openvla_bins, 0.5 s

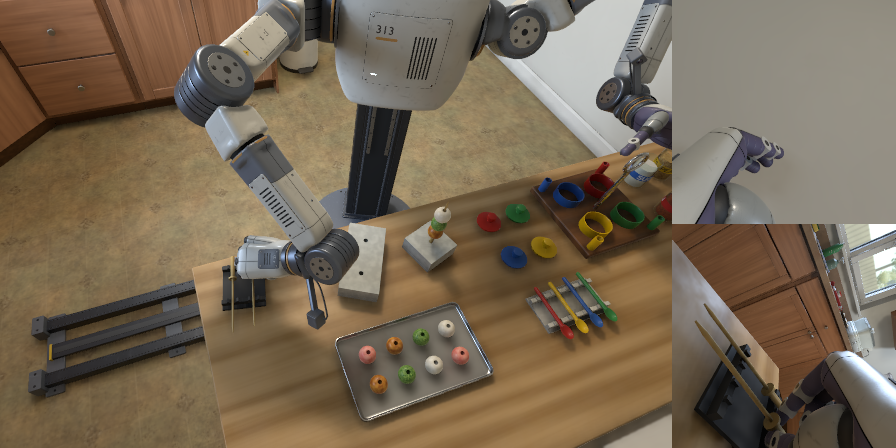R -165 88 813, -30 13 94, -95 -4 -30, 0, tips 15 37 125, 16 57 126, 7 44 71, -10 41 63, -21 39 57. L 561 -118 689, -56 69 -45, -76 -21 62, 96, tips 15 12 123, 21 -106 124, 4 -106 125, -13 -107 122, -28 -104 102. Base. Camera 755, 5 -58 -81

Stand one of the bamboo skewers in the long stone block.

142 103 102 59 137 113 1 128 128 128 128 128 128 128 128 128 128 128 128 128 128 128 128 128 128 128 128 128 255 128 128 128 128 128 128 128 128 128 128 128 128 128 128 128 128 128 128
